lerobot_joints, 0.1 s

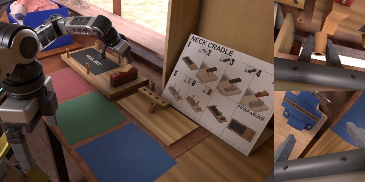R joints 140 46 -101 117 -48 98 -109, 302 -159 1156, 0 0 -100, 0 100 0, 110. L joints 86 85 -71 122 -117 96 -103, 412 447 1045, 41 41 -82, -71 70 -1, 25. Torso joints 393. Base. Camera 520 -501 1517, -6 83 -56, 100 8 1
{"right_j1.pos": 139.9, "right_j2.pos": 45.8, "right_j3.pos": -100.7, "right_j4.pos": 117.2, "right_j5.pos": -47.8, "right_j6.pos": 97.5, "right_j7.pos": -109.1, "right_grip.pos": 100, "left_j1.pos": 85.6, "left_j2.pos": 85.5, "left_j3.pos": -70.6, "left_j4.pos": 122.1, "left_j5.pos": -117.2, "left_j6.pos": 96.1, "left_j7.pos": -103.1, "left_grip.pos": 23, "t1.pos": 392.6, "forward.pos": 0.0, "left.pos": 0.0, "turn_left.pos": 0.0}

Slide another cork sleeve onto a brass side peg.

{"right_j1.pos": 139.9, "right_j2.pos": 45.8, "right_j3.pos": -100.6, "right_j4.pos": 117.2, "right_j5.pos": -47.8, "right_j6.pos": 97.5, "right_j7.pos": -109.1, "right_grip.pos": 100, "left_j1.pos": 85.2, "left_j2.pos": 88.5, "left_j3.pos": -70.4, "left_j4.pos": 122.5, "left_j5.pos": -116.6, "left_j6.pos": 94.6, "left_j7.pos": -104.8, "left_grip.pos": 0, "t1.pos": 392.6, "forward.pos": 0.0, "left.pos": 0.0, "turn_left.pos": 0.0}
